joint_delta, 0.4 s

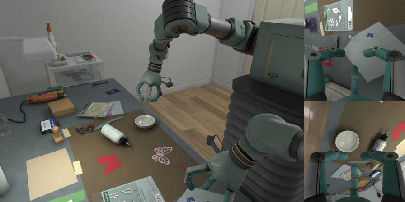R joints 110 -7 122 126 86 74 37, 397 -421 885, 28 0 -96, 96 -1 28, 32, tips 0 -24 133, 21 12 132, -20 12 132. L joints 83 37 -103 121 -150 71 -81, 491 72 851, 40 -30 -86, -87 -43 -25, 49, tips 0 32 133, 28 -16 133, -28 -16 133. Torso joints 342. Camera 791 353 1325, -43 -78 -45, -88 48 -1

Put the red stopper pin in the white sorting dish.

R534494486520466498505517t500492501i507504501m492504501 L500500500499501500499501t500500500i500500500m499500500
